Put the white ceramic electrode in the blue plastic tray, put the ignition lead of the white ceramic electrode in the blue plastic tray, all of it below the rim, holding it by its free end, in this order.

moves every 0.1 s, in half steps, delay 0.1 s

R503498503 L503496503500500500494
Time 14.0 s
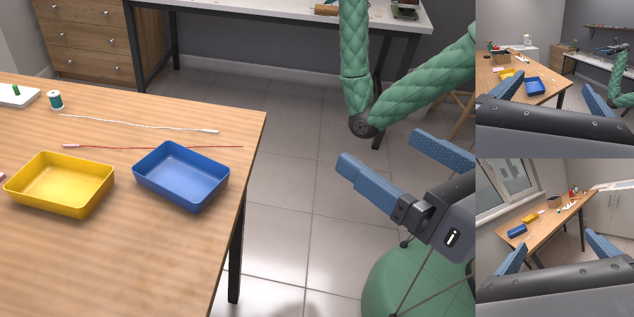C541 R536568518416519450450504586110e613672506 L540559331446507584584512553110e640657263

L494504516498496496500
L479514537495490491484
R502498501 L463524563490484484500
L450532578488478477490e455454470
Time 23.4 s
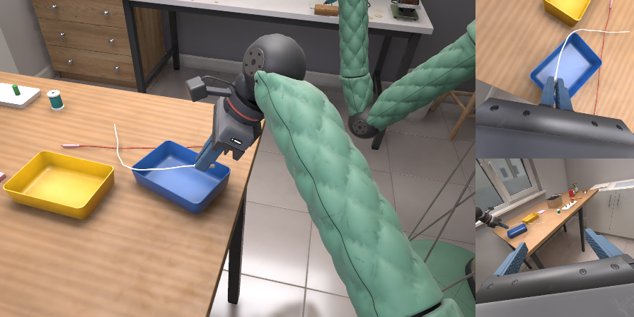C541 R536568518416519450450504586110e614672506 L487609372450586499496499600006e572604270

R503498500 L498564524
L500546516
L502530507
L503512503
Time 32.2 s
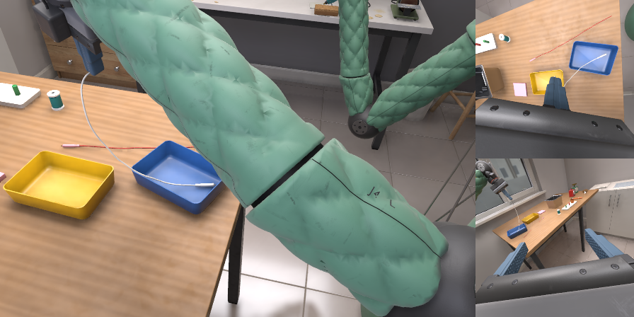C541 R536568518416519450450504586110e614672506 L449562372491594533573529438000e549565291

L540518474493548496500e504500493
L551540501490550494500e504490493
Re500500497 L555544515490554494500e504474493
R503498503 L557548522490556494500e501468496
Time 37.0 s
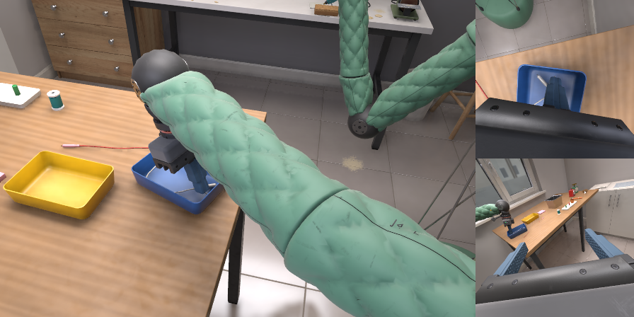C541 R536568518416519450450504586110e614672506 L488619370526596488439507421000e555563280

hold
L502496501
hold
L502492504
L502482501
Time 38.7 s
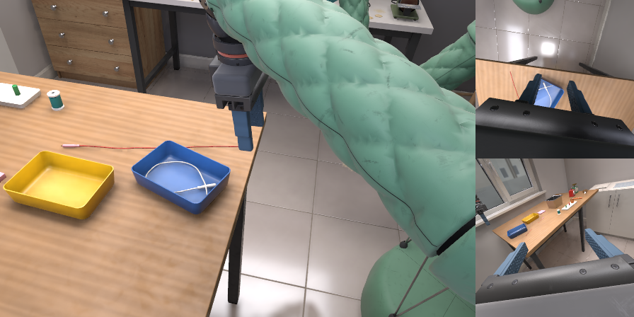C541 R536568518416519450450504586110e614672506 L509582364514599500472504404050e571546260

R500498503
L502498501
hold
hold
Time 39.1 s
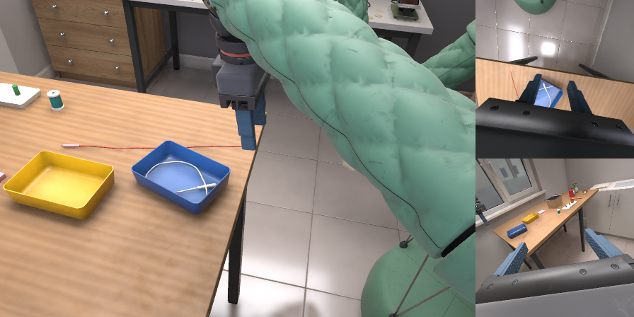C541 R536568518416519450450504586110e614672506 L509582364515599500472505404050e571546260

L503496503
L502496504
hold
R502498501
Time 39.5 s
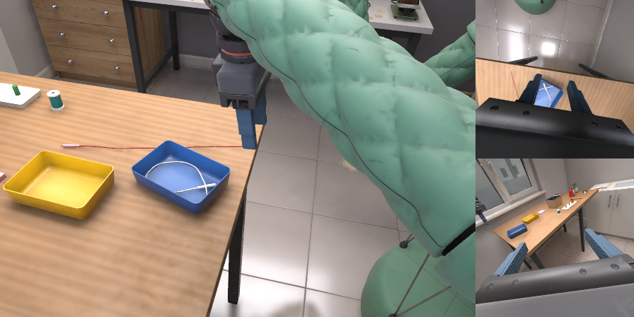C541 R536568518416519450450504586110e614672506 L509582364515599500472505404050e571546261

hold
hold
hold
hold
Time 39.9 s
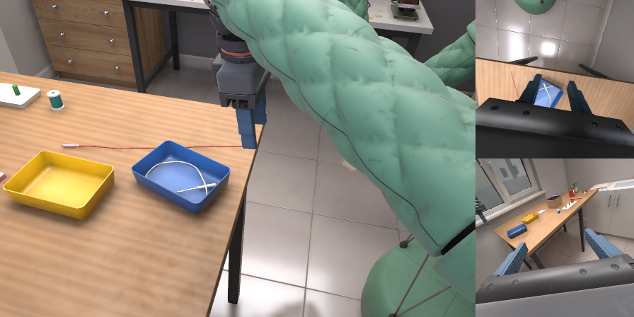C541 R536568518416519450450504586110e614672506 L509582364515599500472505404050e571546261

hold
hold
hold
hold
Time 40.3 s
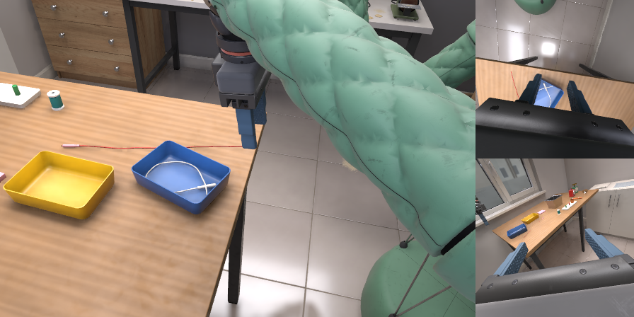C541 R536568518416519450450504586110e614672506 L509582364515599500472505404050e571546261

done
